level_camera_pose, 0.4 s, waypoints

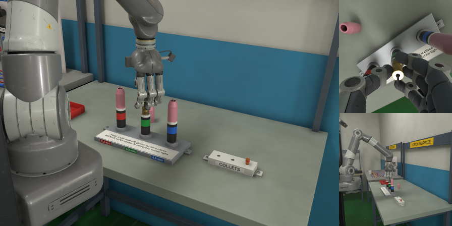R -65 422 1025, 0 100 0, 42 0 -91, 15, tips 0 -16 176, 30 7 175, 0 23 180, -30 9 175. Camera 570, 1 41 91, 100 -3 0
R484606506500600500542500409015t500500500i500500500m500500500r500500500

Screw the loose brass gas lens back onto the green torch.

R484606506500600500461500408000t500516493i500498499m500480493r500497499
